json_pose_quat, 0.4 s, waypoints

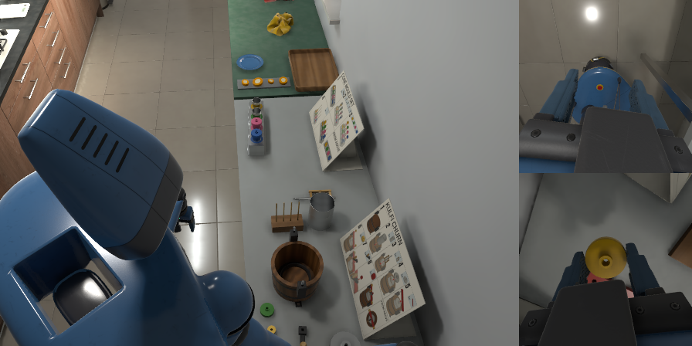R 462 -578 95, -1 -24 -97, -100 1 1, 52. L 348 392 95, 5 5 -100, 63 -77 -1, 68. Base. Camera -145 -565 1587, 46 48 -75, 72 -69 0
{"right": {"position": [0.462, -0.578, 0.095], "rotation": [0.089, 0.699, -0.705, 0.081], "gripper": 0.052}, "left": {"position": [0.348, 0.392, 0.095], "rotation": [0.017, -0.941, -0.335, -0.031], "gripper": 0.068}, "base": [0.000, 0.000, 0.000]}

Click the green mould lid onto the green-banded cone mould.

{"right": {"position": [0.481, -0.506, 0.152], "rotation": [0.069, 0.836, -0.540, 0.076], "gripper": 0.038}, "left": {"position": [0.357, 0.250, 0.094], "rotation": [0.009, -0.971, -0.236, -0.022]}}
